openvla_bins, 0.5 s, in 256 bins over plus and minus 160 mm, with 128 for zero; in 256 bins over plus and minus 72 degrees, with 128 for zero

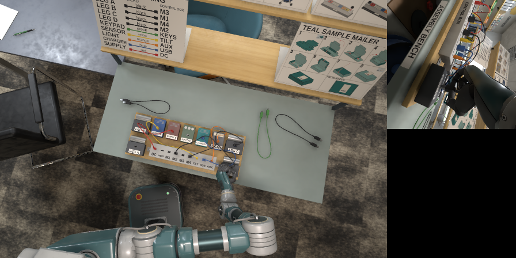R 185 184 1200, 59 -59 56, -76 -63 13, 2, tips 16 35 106, 19 57 108, 7 46 63, -10 43 55, -22 42 50. Base. Camera 2155, -1 -16 -99

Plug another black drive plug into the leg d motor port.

128 128 128 128 128 128 0 129 132 124 129 124 123 128 128 128 128 128 128 128 128 128 128 128 128
